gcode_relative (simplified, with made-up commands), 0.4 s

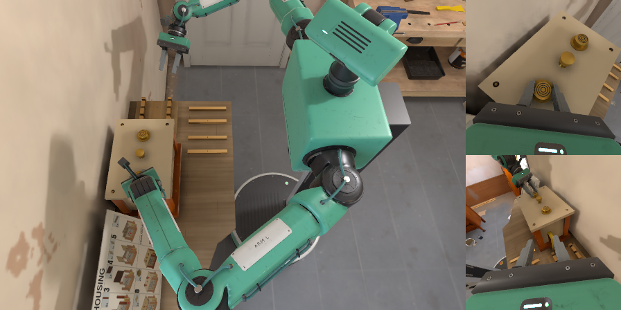R 547 -310 364, 26 81 -53, 95 -32 -1, 40. L 640 81 264, 32 -55 -77, -87 -50 0, 36. Base. Camera 371 506 1283, -6 -44 -90, -100 3 5

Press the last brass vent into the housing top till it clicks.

T1 G91 G1 X-0.3 Y-0.3 Z0.1
T2 G91 G1 X-0.4 Y0.8 Z7.2 A0.0 B0.0 C0.0 S0.1
